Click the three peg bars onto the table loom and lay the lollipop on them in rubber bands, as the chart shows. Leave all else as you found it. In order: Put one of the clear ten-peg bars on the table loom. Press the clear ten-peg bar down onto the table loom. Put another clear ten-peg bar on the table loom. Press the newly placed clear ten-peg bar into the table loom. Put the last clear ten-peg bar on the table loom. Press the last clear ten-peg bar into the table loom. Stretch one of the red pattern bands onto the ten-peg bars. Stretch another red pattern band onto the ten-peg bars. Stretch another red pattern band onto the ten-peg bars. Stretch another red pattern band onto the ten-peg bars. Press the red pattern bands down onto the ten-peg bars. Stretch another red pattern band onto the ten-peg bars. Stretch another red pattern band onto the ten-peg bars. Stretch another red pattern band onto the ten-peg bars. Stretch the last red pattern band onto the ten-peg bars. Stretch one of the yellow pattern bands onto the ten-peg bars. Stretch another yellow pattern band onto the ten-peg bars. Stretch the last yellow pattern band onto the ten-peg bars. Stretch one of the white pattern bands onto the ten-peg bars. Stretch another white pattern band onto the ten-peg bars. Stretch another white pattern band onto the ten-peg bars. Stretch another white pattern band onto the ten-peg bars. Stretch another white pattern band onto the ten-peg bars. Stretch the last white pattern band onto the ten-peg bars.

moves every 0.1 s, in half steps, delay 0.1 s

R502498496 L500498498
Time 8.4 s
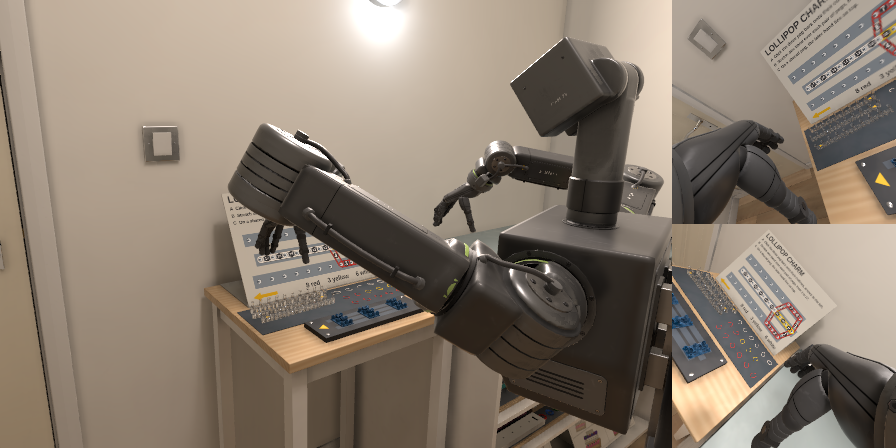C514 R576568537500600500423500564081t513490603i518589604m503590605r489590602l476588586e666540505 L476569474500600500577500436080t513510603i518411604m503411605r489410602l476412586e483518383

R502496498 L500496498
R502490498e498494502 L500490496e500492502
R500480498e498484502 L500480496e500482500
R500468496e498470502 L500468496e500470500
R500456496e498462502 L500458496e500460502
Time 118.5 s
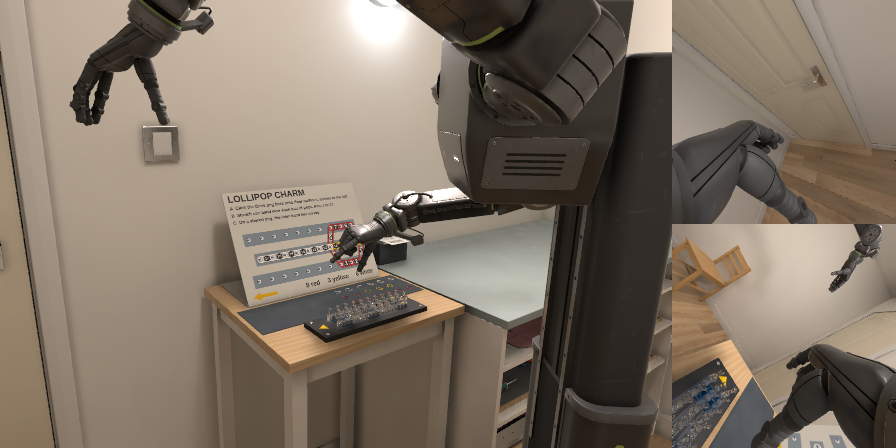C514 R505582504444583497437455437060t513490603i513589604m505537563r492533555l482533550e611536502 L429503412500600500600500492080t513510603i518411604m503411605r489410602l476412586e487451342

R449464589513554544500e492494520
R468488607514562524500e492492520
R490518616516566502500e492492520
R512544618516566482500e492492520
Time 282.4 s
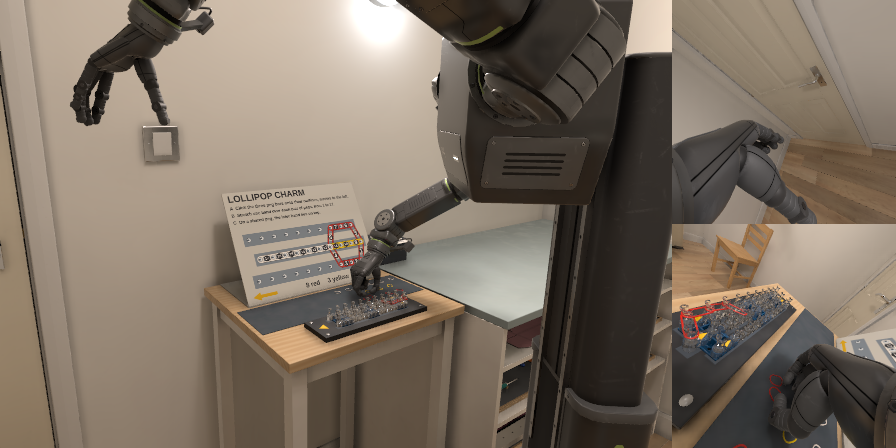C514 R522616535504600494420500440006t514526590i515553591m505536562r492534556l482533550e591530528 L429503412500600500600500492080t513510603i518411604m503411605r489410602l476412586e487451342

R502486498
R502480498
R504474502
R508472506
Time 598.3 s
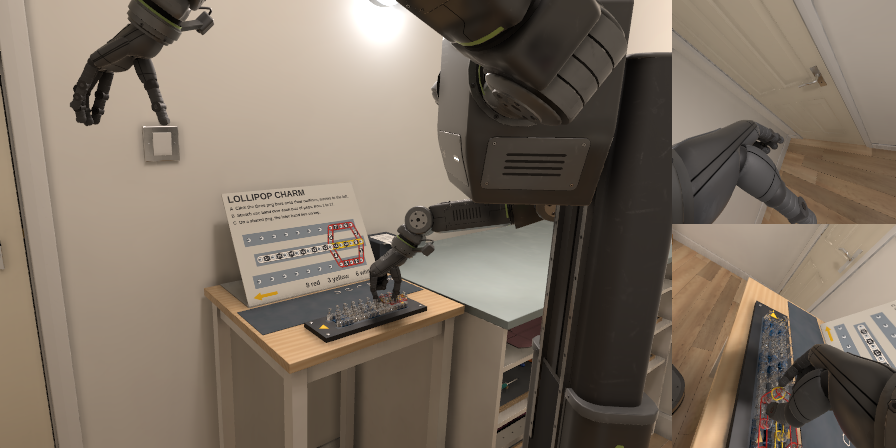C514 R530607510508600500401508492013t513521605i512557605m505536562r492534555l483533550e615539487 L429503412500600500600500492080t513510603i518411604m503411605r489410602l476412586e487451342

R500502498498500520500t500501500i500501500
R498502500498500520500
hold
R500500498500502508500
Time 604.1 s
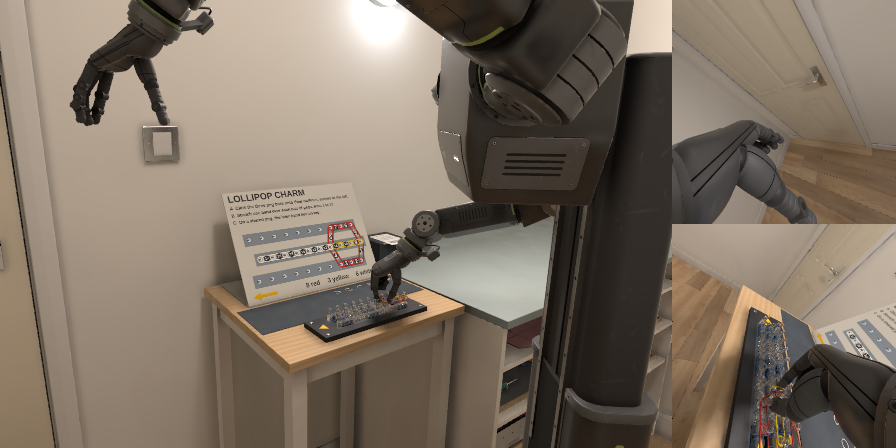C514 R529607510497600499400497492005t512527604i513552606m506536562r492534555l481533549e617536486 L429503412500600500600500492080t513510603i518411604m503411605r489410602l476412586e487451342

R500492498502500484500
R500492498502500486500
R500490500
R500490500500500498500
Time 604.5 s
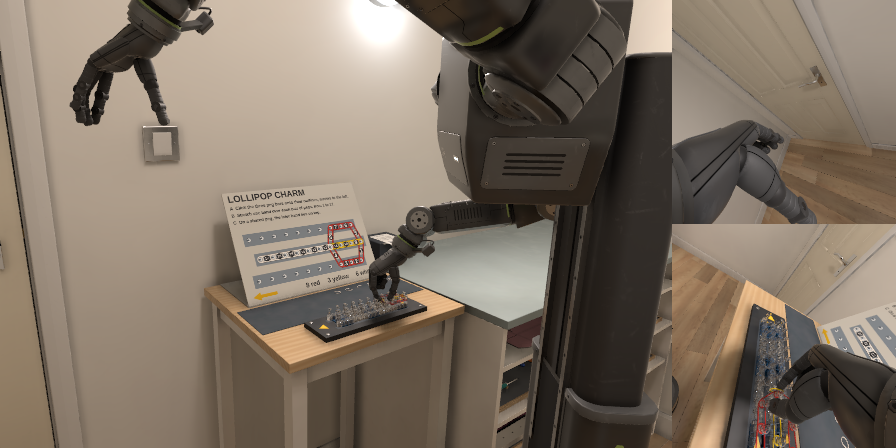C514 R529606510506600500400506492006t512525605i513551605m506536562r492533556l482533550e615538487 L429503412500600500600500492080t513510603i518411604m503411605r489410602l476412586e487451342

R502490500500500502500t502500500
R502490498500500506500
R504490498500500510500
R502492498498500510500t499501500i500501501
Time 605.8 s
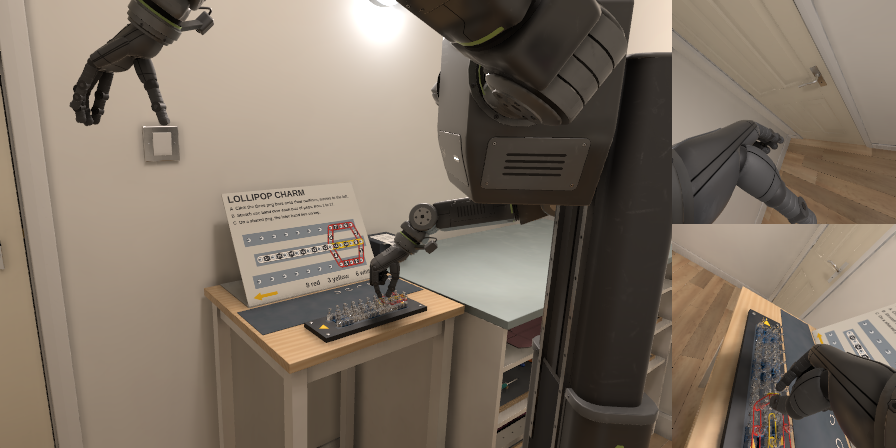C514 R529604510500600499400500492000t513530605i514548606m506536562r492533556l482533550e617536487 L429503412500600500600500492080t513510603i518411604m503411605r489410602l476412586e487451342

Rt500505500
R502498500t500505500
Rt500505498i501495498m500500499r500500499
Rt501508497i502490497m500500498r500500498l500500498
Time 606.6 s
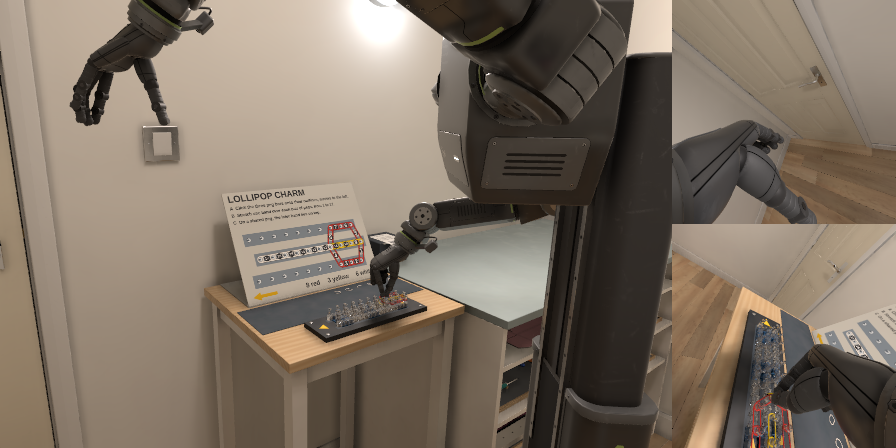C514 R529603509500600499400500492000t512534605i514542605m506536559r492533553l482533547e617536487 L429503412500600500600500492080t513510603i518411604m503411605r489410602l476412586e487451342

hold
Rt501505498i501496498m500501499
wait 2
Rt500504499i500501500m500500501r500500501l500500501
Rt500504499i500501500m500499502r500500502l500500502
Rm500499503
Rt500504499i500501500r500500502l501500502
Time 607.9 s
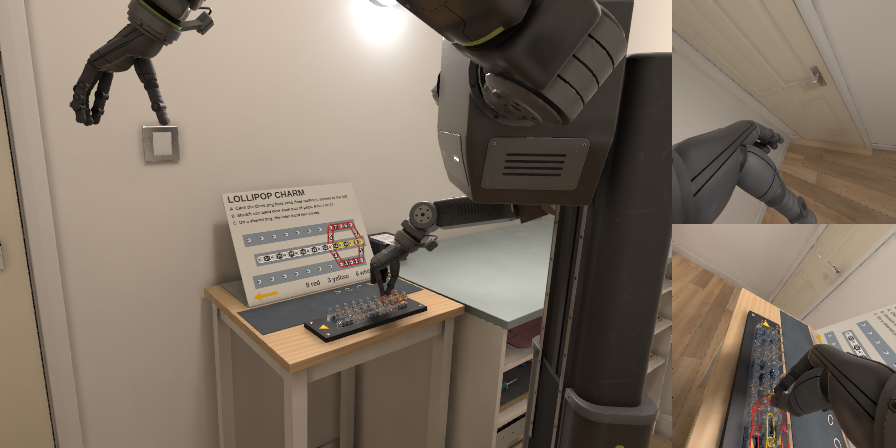C514 R529602510500600499400500492000t512530605i514546606m506536561r492534554l482533549e617536487 L429503412500600500600500492080t513510603i518411604m503411605r489410602l476412586e487451342

R504492500500464502500
R504494500500456502500i500504499
R502494500500452500500e487480562
R502496500500450500500e481496544
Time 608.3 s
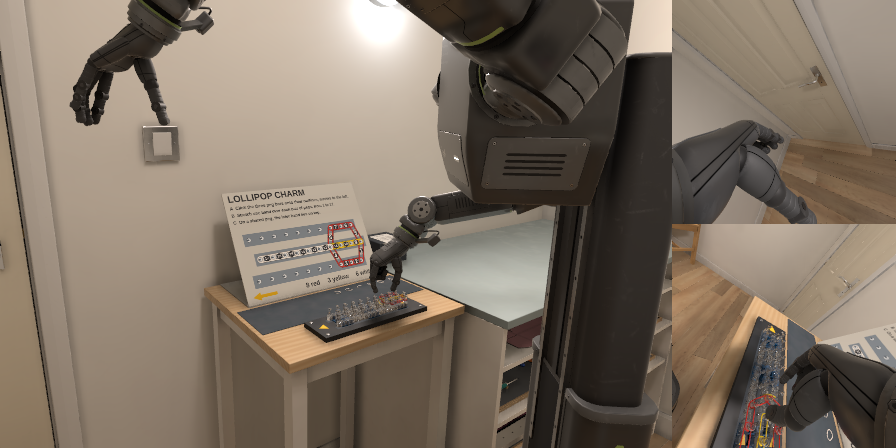C514 R529600510500600500403500474019t512518604i513561605m506536563r492534555l482533550e617532496 L429503412500600500600500492080t513510603i518411604m503411605r489410602l476412586e487451342

R502496500500448500500
R502496500500448500500t501501501i500499500
R502496500500450500500e475492550
R502496500500454500500
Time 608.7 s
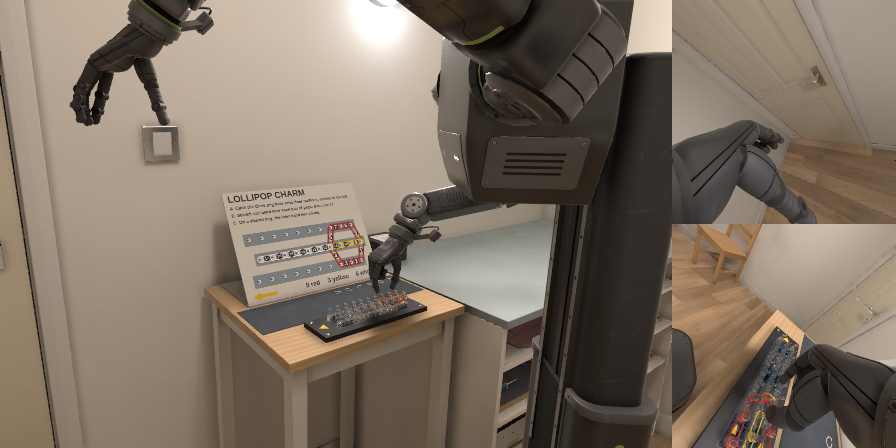C514 R530600510500600500415500447019t512517604i513562606m506536563r492534555l482533550e614530505 L429503412500600500600500492080t513510603i518411604m503411605r489410602l476412586e487451342

R502496500500460500500
R502496498500468500500
R502498498500478500500
R502498498500486500500
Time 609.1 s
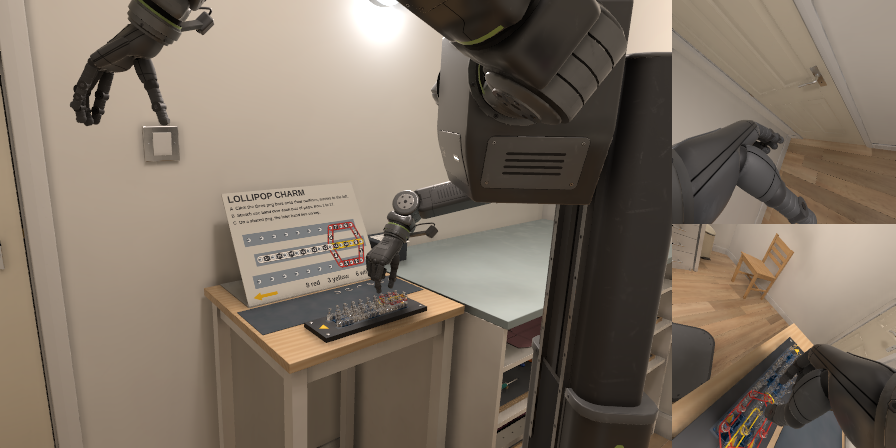C514 R530600510500600500430500428018t513518605i513561606m506536563r492534555l482533550e610529511 L429503412500600500600500492080t513510603i518411604m503411605r489410602l476412586e487451342

R502498498500492500500
hold
hold
hold
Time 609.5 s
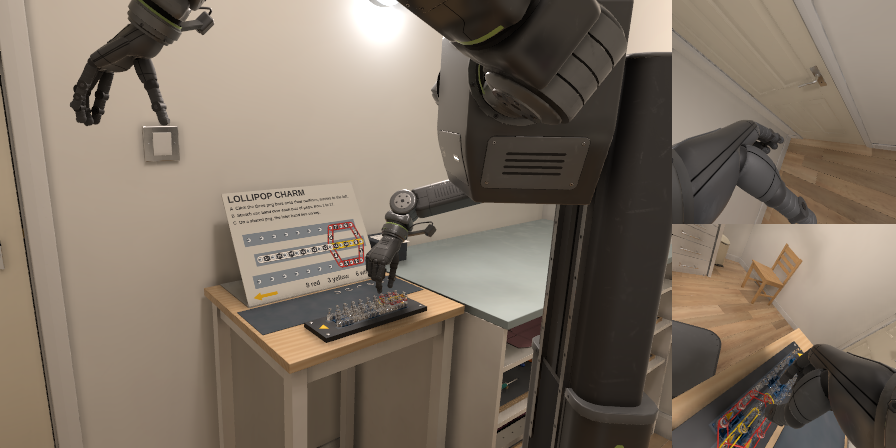C514 R530599510500600500435500424018t513518605i513561606m506536563r492534555l482533550e609529513 L429503412500600500600500492080t513510603i518411604m503411605r489410602l476412586e487451342

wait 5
R502500500500504500500
R500500500500510500500
R500500502500522500500
R498500502500532500500
R498500502500540500500
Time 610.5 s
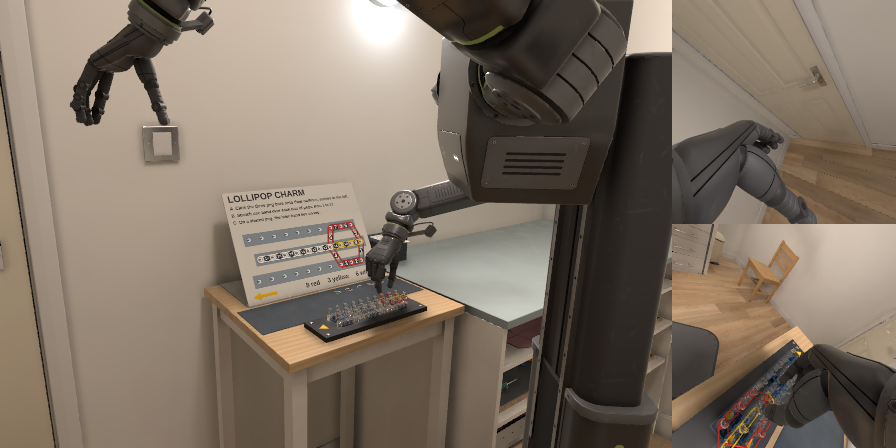C514 R530600510500600500431500427018t513518605i513561606m506536563r492534555l482533550e610529512 L429503412500600500600500492080t513510603i518411604m503411605r489410602l476412586e487451342

R496502500500546500500
R496502502500548502500
R496502502500550502500
R496500504502550502500
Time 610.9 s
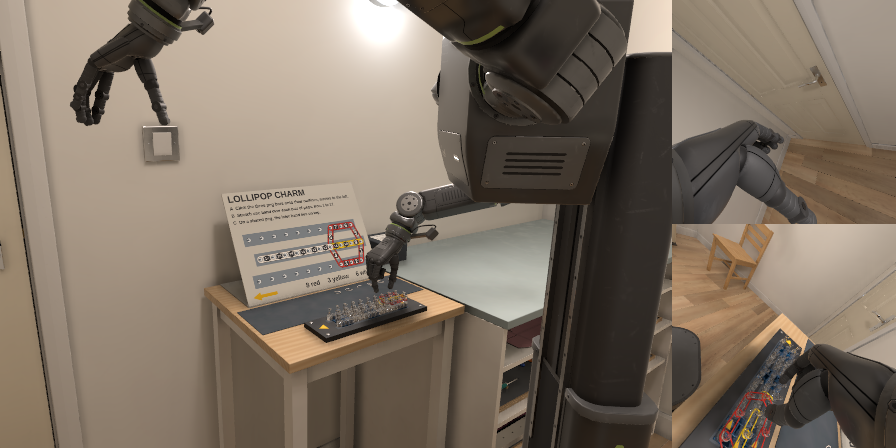C514 R529600511501600499416500446018t513518605i513561606m506536563r492534555l482533550e613531506 L429503412500600500600500492080t513510603i518411604m503411605r489410602l476412586e487451342

R496500502502550500500
R496502502502550500500
R496502502500548500500
R496502504500548500500
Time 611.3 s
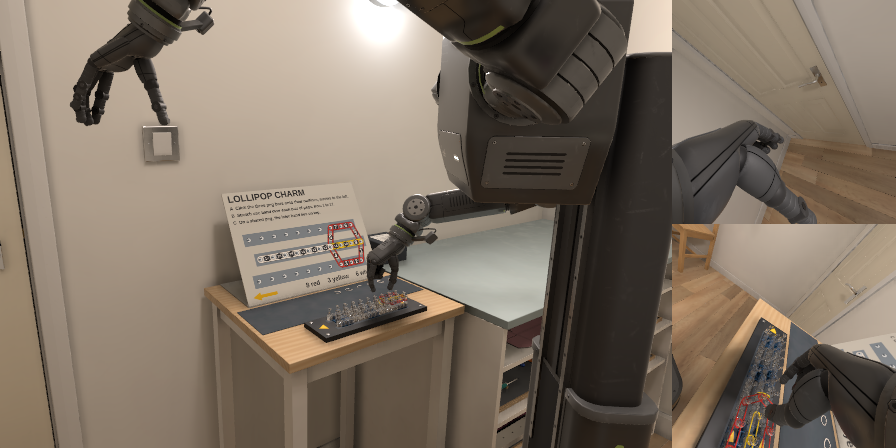C514 R528600512500600500404500473018t513518605i513561606m506536563r492534555l482533550e615534496 L429503412500600500600500492080t513510603i518411604m503411605r489410602l476412586e487451342

R494500504500548500500e493538418
R496502502500548500500
R496502502502544500500
R498502502502538500500e489520444
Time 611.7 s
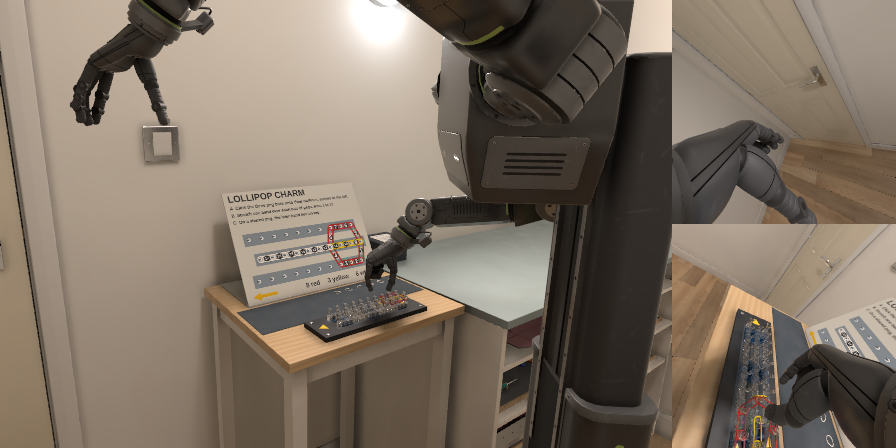C514 R527601512500600499400500500018t513518605i513561606m506536563r492534555l482533550e615540483 L429503412500600500600500492080t513510603i518411604m503411605r489410602l476412586e487451342

R498500502502530500500e496510470
R498500500500522500500e500500490
R500500500500514502500
R502500500500508500500e502498500
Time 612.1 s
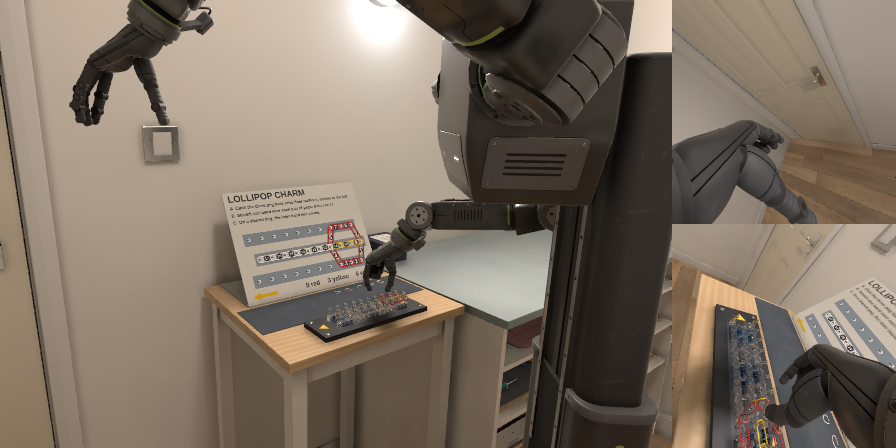C514 R526601513500600500402500519018t513518605i513561606m506536563r492534555l482533550e613542476 L429503412500600500600500492080t513510603i518411604m503411605r489410602l476412586e487451342

R502500500e502500502
hold
hold
hold
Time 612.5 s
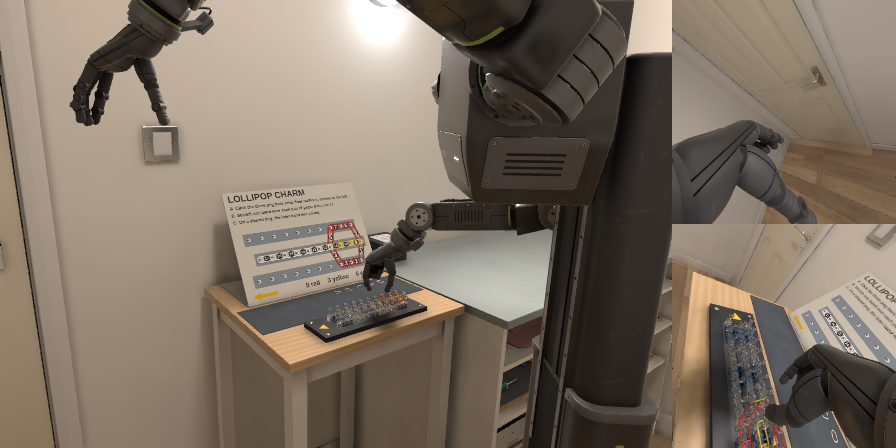C514 R526601513500600500403500523018t513518605i513561606m506536563r492534555l482533550e614542476 L429503412500600500600500492080t513510603i518411604m503411605r489410602l476412586e487451342

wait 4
R502500500500496502500t500507500i500493500
R502500498500490502500t499512500i500488500
R504500498500480502500t500506499i500493499m500500499
R504500498500468502500i500496499m500501500
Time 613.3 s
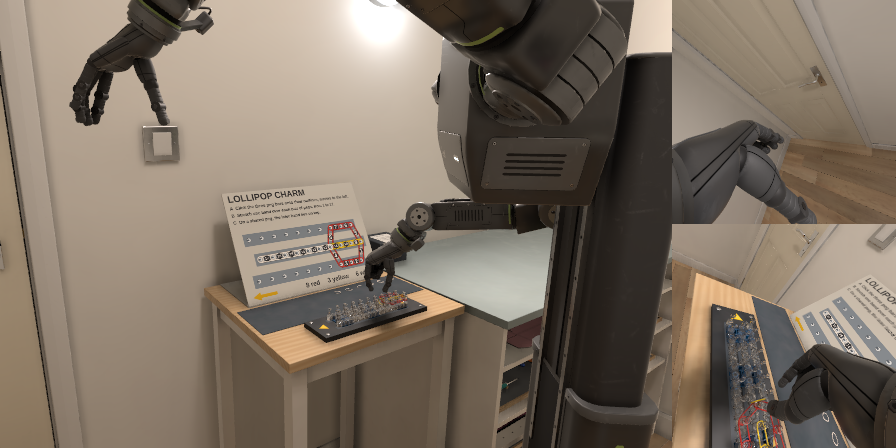C514 R526601513500600500402500520007t513525605i513553606m506536563r492534555l482533550e614541478 L429503412500600500600500492080t513510603i518411604m503411605r489410602l476412586e487451342

R504498498500460504500t500503500i500497500
R504500498498454504500t500504499i501495499
R504500498498452504500t499500500i500499500
R504500496498452504500t500501500i500498500
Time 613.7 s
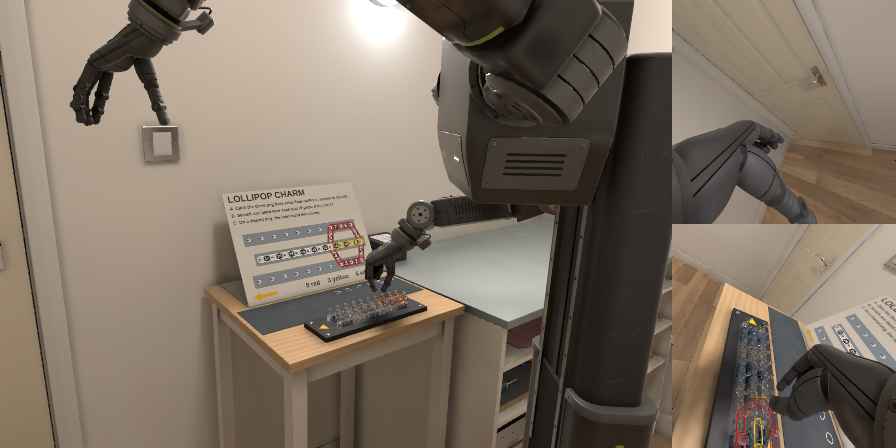C514 R526601512498600499400498497001t513529604i513548605m506537563r492534555l482533550e616536490 L429503412500600500600500492080t513510603i518411604m503411605r489410602l476412586e487451342

R504500498498452504500t500504499i500496499m500500499e489462580
R504498496498452506500t500501500i500499500m500499500e485480554
R504500496498450506500t500502499i500497499
R504498496498450506500t500499501i500503501e479492544
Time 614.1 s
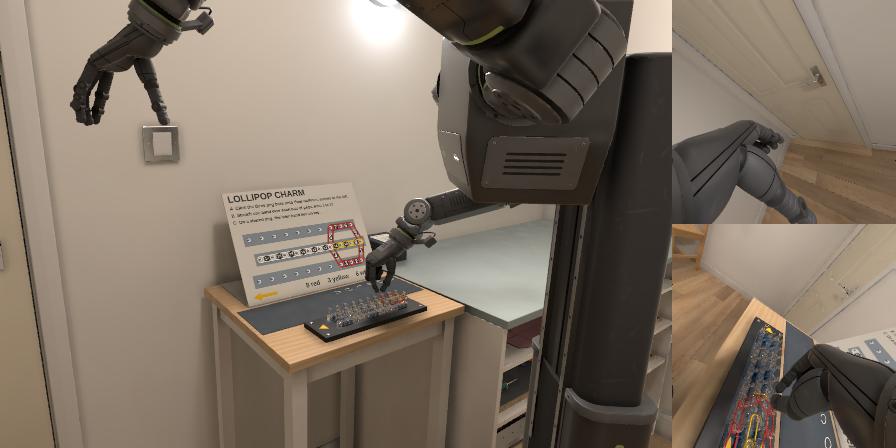C514 R527602512496600498405495470000t513530604i514546605m506537562r492534555l482533550e615529503 L429503412500600500600500492080t513510603i518411604m503411605r489410602l476412586e487451342

R502500496498450504500
R502500496498452504500
R502500496498456504500
R504500496498460504500
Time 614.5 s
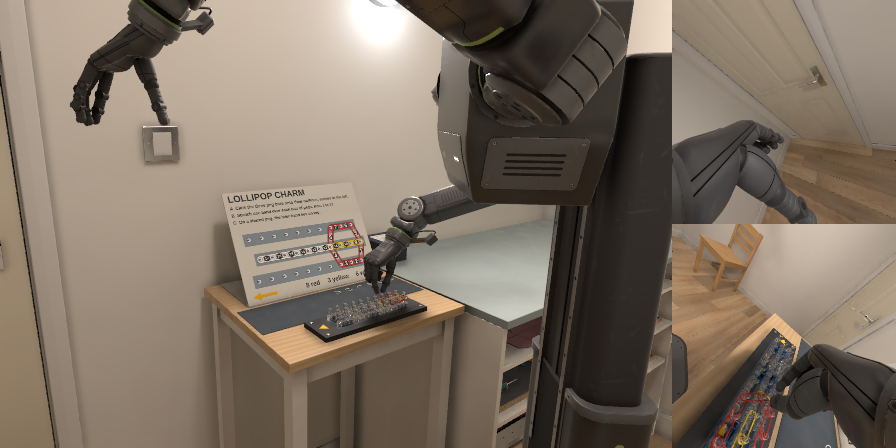C514 R527602511494600495417493444000t513530605i514549606m506536563r492534555l482533550e612528511 L429503412500600500600500492080t513510603i518411604m503411605r489410602l476412586e487451342

R504502498498466502500
R502502498500474502500
R502506498500482502500
R502508498
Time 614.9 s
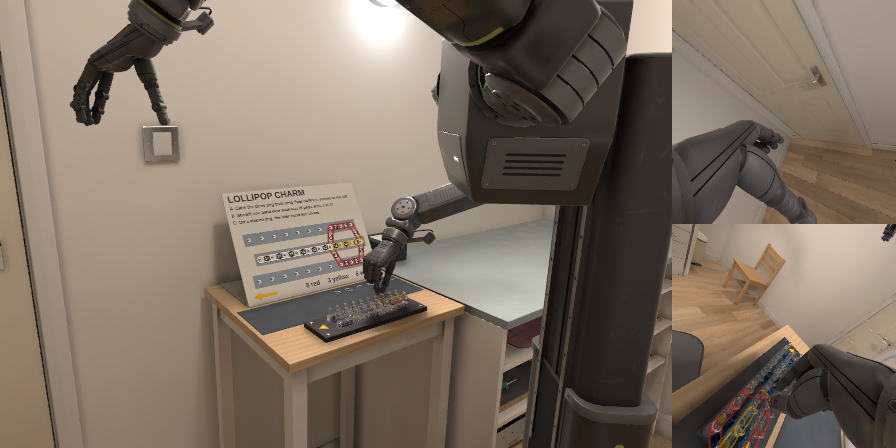C514 R527602511494600494430491430000t513530605i514549606m506536563r492534555l482533550e608528515 L429503412500600500600500492080t513510603i518411604m503411605r489410602l476412586e487451342

R502508498500496500500
hold
hold
hold
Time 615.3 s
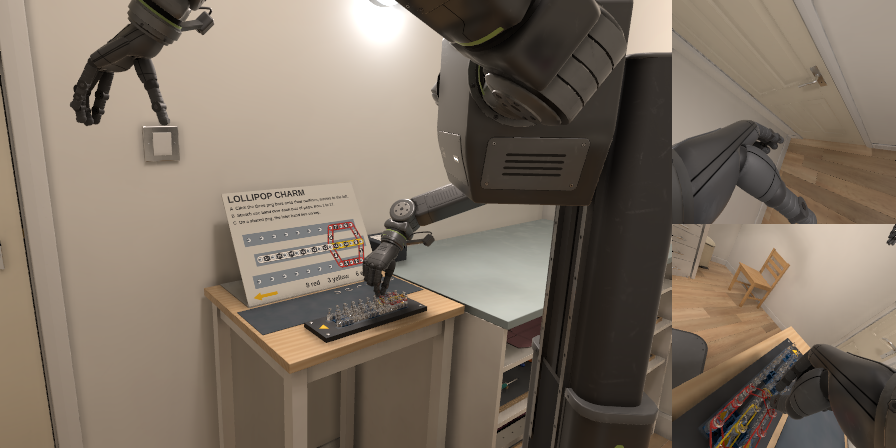C514 R527604511494600493432491428000t513530605i514549606m506536563r492534555l482533550e607529516 L429503412500600500600500492080t513510603i518411604m503411605r489410602l476412586e487451342

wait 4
R502498498
hold
hold
Rt500504499i500496499
R502498496t501508497i501492497m500500498r500500498l500500499
Rt500503499i500497499m500501500r500499500l500499500
Rt500499501i500502501l500500501
R502500498
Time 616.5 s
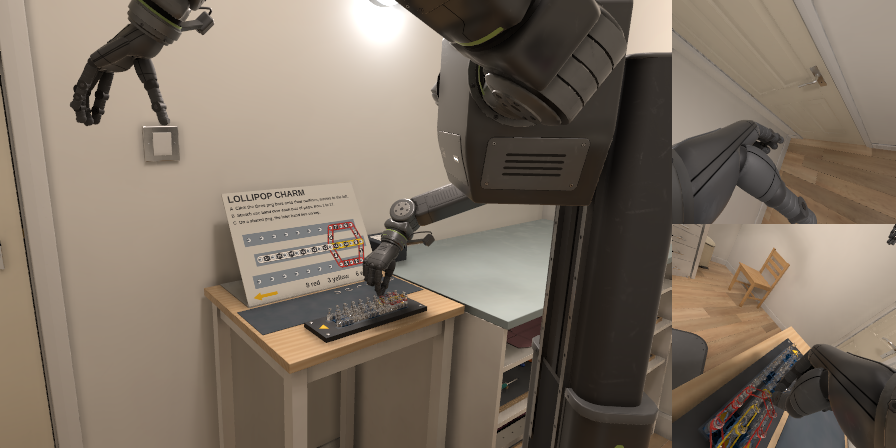C514 R527603511494600493432491428000t513534603i514544604m506536562r492534554l482533549e607528516 L429503412500600500600500492080t513510603i518411604m503411605r489410602l476412586e487451342

Rr500500501
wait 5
R502500500
R502504502
R502506500
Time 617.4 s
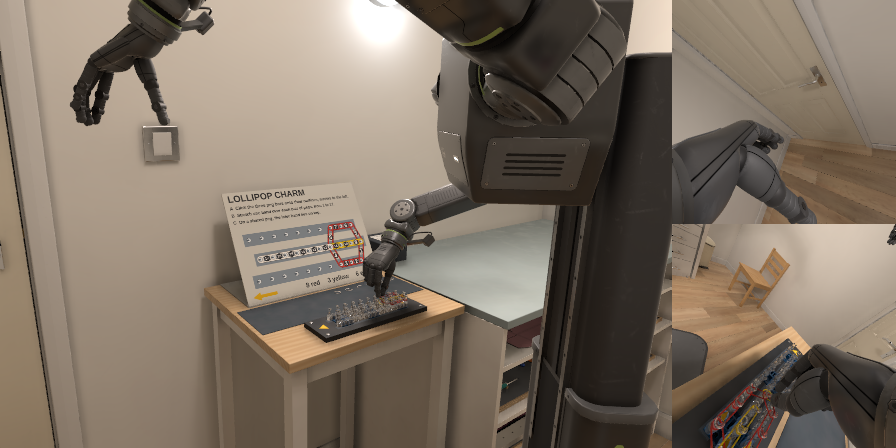C514 R527604511494600493432491428000t513532605i514548606m506537562r492533555l482533550e607529516 L429503412500600500600500492080t513510603i518411604m503411605r489410602l476412586e487451342

R502506500
R502506498
R502506498
hold
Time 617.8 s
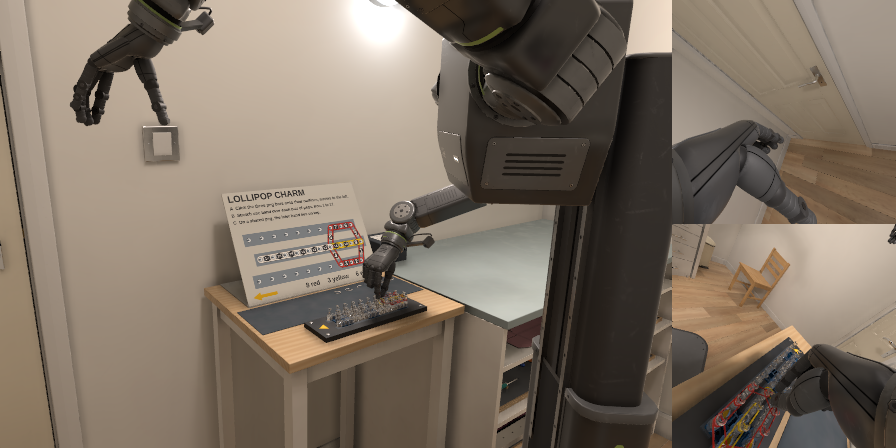C514 R527605511494600493432491428000t513532605i514548606m506537562r492533555l482533550e607529516 L429503412500600500600500492080t513510603i518411604m503411605r489410602l476412586e487451342

Rt500499500
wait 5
Ri500495500
hold
Rt500501499i500496499
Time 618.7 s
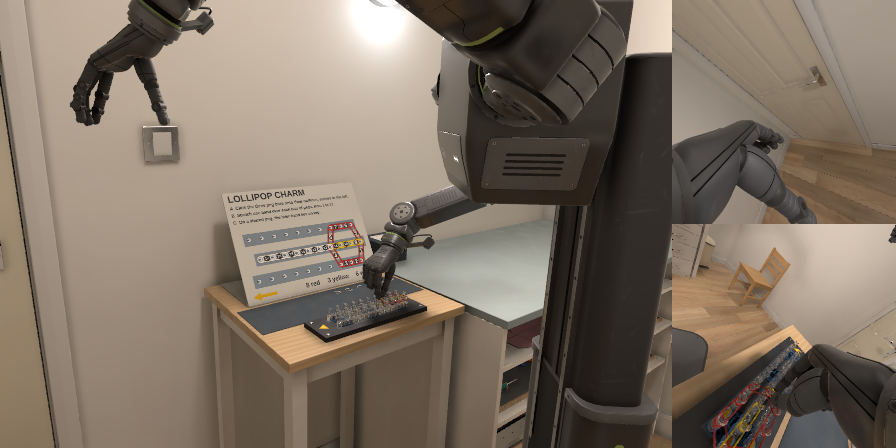C514 R527605511494600493432491428000t513532604i514547606m506537562r492533555l482533550e607529516 L429503412500600500600500492080t513510603i518411604m503411605r489410602l476412586e487451342

Rt500507498i501495498m500499499r500500499l500500499
Rt500508498i501494498m500500497r500500497l501500498
Rt501506499i501496499
Rm500500497l501500498
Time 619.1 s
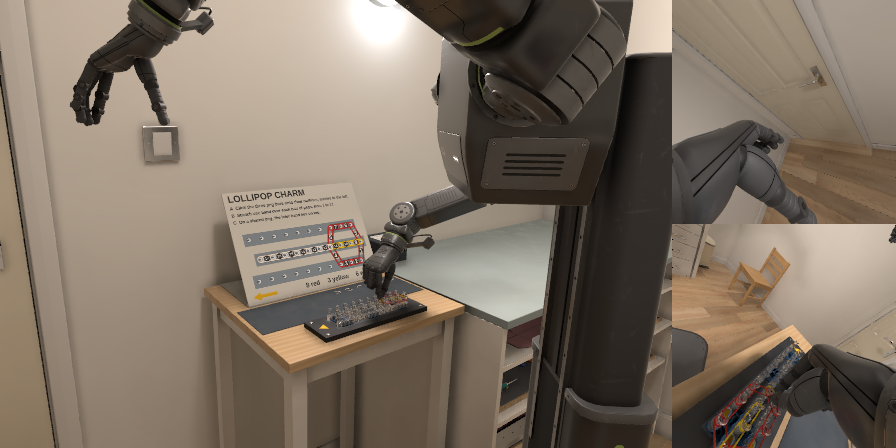C514 R527605511494600493432491428000t513534604i514544605m506537562r492533555l482533550e607529516 L429503412500600500600500492080t513510603i518411604m503411605r489410602l476412586e487451342

Rm500500497r500501498l500500498
hold
hold
Rl500501499
hold
R502500498
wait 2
R502498498
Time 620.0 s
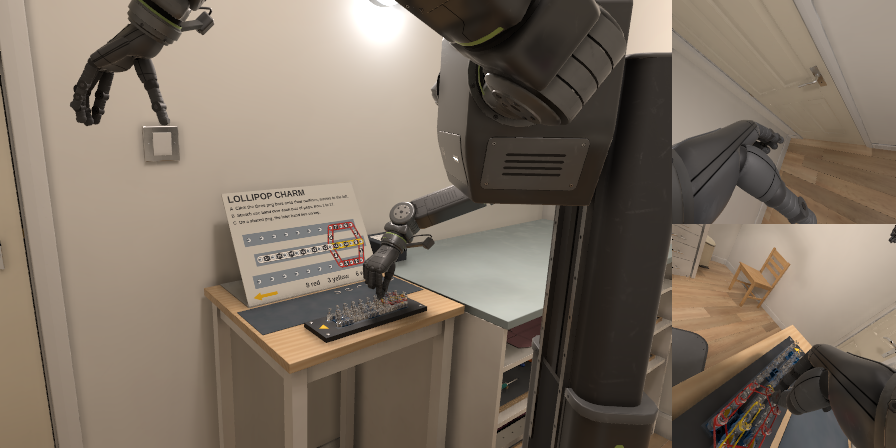C514 R527606511494600493432491428000t513535604i514544606m506537557r492534551l482534546e607530516 L429503412500600500600500492080t513510603i518411604m503411605r489410602l476412586e487451342

R502496498
R502494498
R502492498
R502490498t500505499r500500499
R502490498i500495498
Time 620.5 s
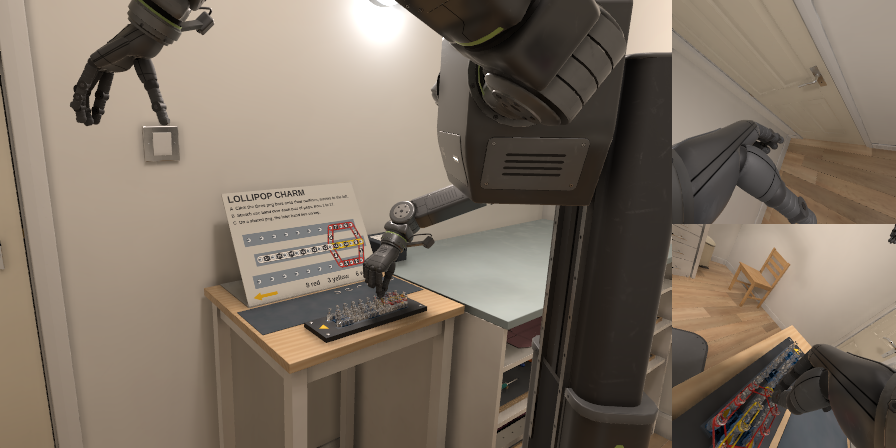C514 R527605511494600493432491428000t513535604i514544606m506537557r492534551l482534546e607529516 L429503412500600500600500492080t513510603i518411604m503411605r489410602l476412586e487451342

hold
hold
hold
hold
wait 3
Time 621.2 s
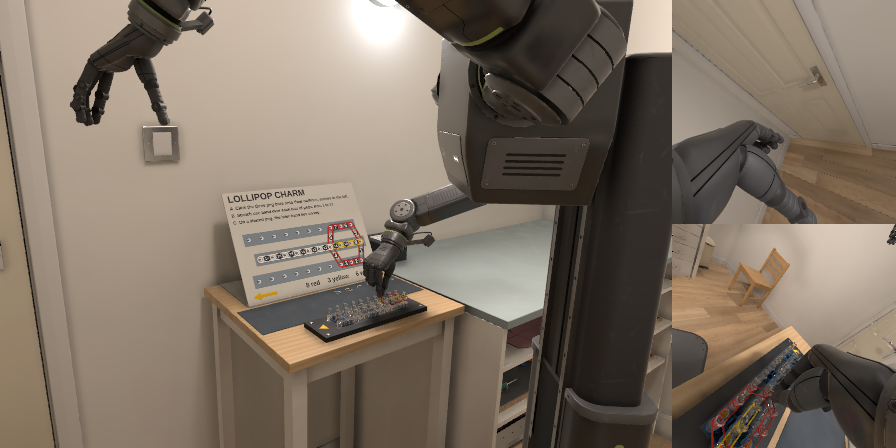C514 R527604511494600493432491428000t513536604i514544605m506537557r492534551l482534546e607529516 L429503412500600500600500492080t513510603i518411604m503411605r489410602l476412586e487451342

R500496498
R500494498
R498490498
R498488498
R500484498
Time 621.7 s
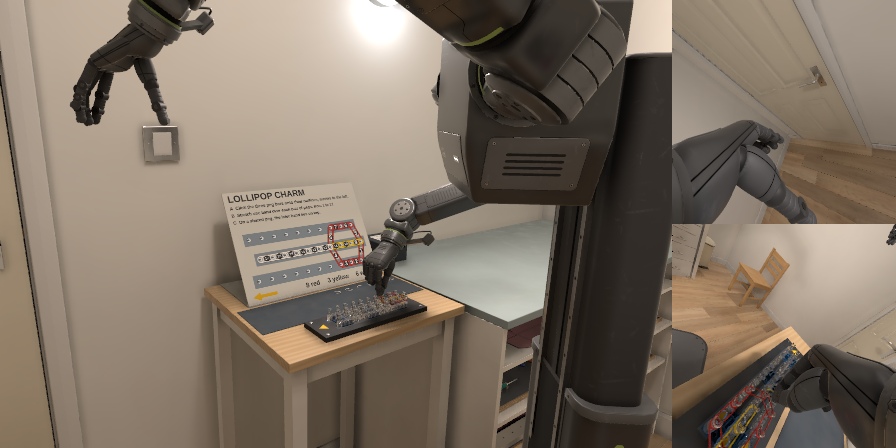C514 R527603511494600493432491428000t513536604i514544605m506537557r492534551l482534546e607528516 L429503412500600500600500492080t513510603i518411604m503411605r489410602l476412586e487451342

R502484498
R502482498
R502482498
R500484500
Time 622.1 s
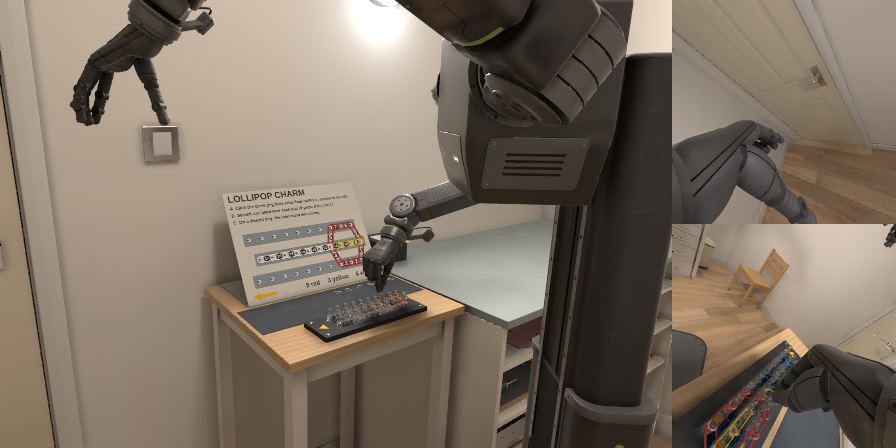C514 R527600511494600493432491428000t513536604i514544605m506537557r492534551l482534546e608527516 L429503412500600500600500492080t513510603i518411604m503411605r489410602l476412586e487451342

R502488500
R500492498
R502494498
hold
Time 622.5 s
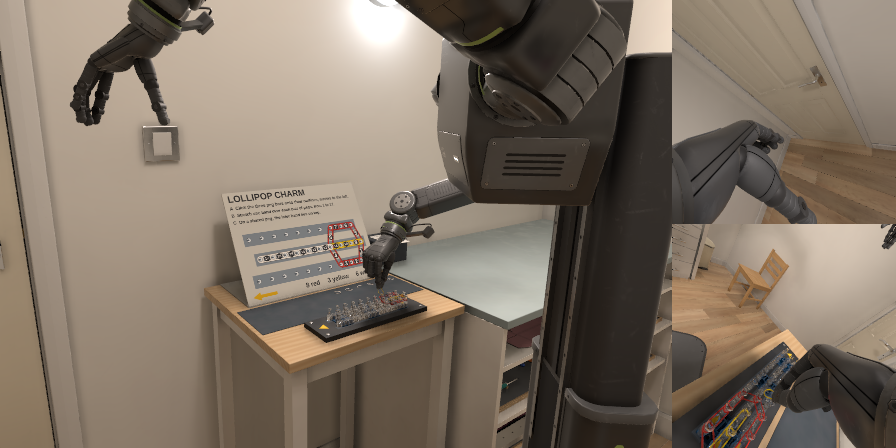C514 R527599511494600493432491428000t513536604i514544605m506537557r492534551l482534546e608526517 L429503412500600500600500492080t513510603i518411604m503411605r489410602l476412586e487451342

hold
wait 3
R498498510502502498500
R496498524504506496500e494508500
R493498542506510494500e490516496
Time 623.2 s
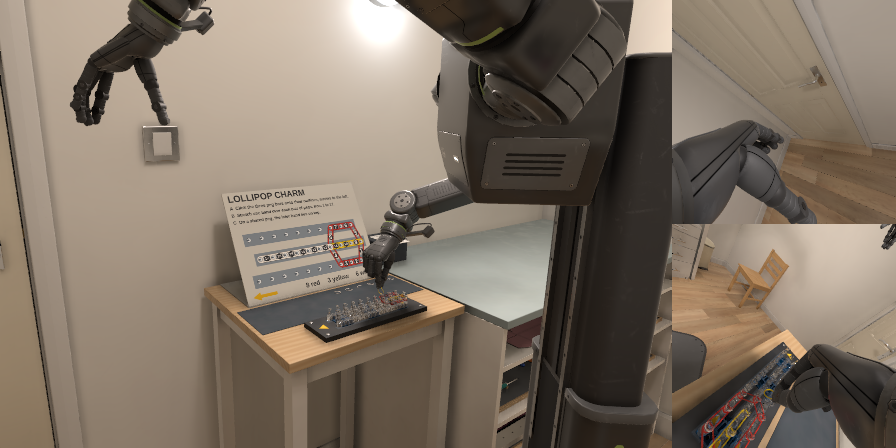C514 R527598512494600494431491428000t513536604i514544605m506537557r492534551l482534546e608526517 L429503412500600500600500492080t513510603i518411604m503411605r489410602l476412586e487451342

R493498556508512494500e488516498
R493502562508514492500
R493506564508514494500
R493518560506514494500
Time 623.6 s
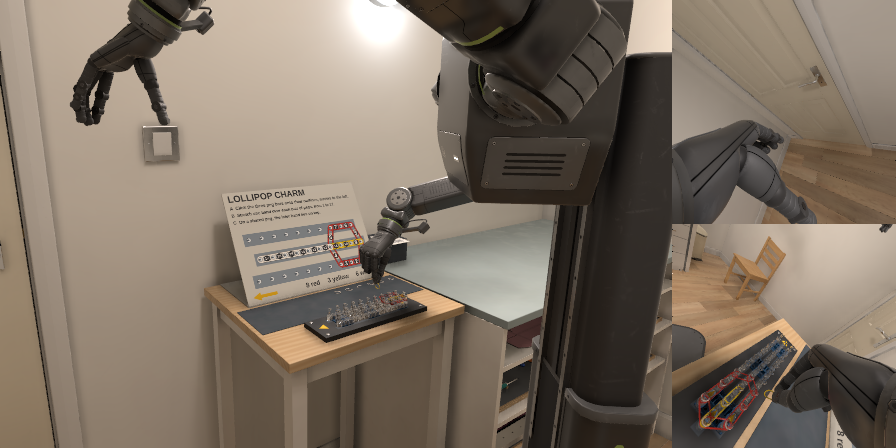C514 R525598520497600497427496432000t513536604i514544605m506537557r492534551l482534546e606528517 L429503412500600500600500492080t513510603i518411604m503411605r489410602l476412586e487451342

R493526556504514496500
R495532552502512498500
R495536548502512500500
R497536542502512500500t500505498i501494498
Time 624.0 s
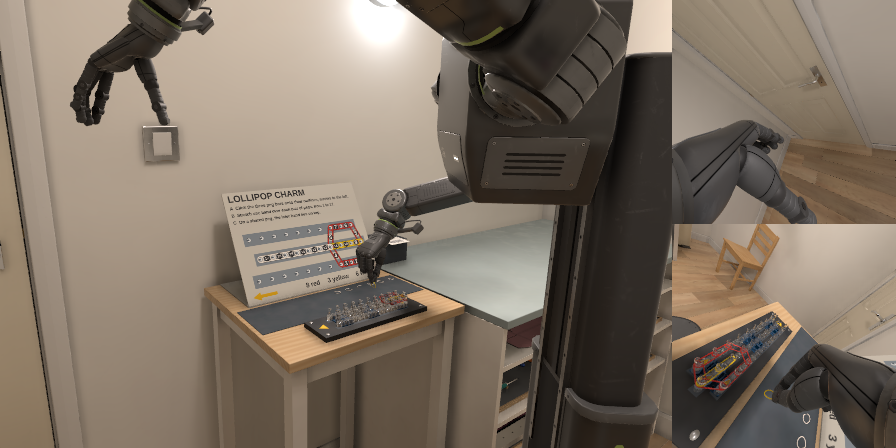C514 R524602530500600499422500438000t513536604i514544605m506537557r492534551l482534546e602530519 L429503412500600500600500492080t513510603i518411604m503411605r489410602l476412586e487451342

R499534536502510500500t500506498i501493498m500500499l500500499
R500530526r500501499
R504526516m500500498
R508524510m500500499
